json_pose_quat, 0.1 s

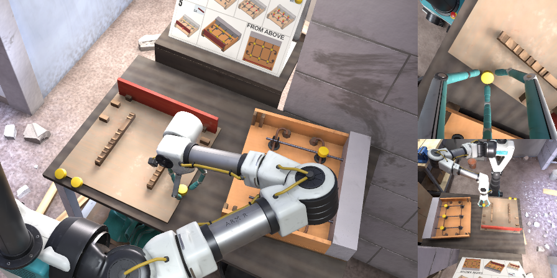R 439 -151 26, 0 -1 -100, 100 7 0, 41, tips 0 -27 199, 23 14 200, -23 13 200. Base. Camera -186 -400 1243, 55 16 -82, 37 -93 6
{"arm": {"position": [0.439, -0.151, 0.026], "rotation": [0.003, 0.680, 0.733, -0.001], "gripper": 0.041, "thumb": [0.000, -0.027, 0.199], "index": [0.023, 0.014, 0.200], "middle": [-0.023, 0.013, 0.200]}, "base": [0.000, 0.000, 0.000]}

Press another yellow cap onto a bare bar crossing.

{"arm": {"position": [0.439, -0.151, 0.022], "rotation": [0.003, 0.681, 0.733, 0.000], "gripper": 0.033, "thumb": [0.000, -0.023, 0.199], "index": [0.019, 0.011, 0.200], "middle": [-0.018, 0.010, 0.200]}}
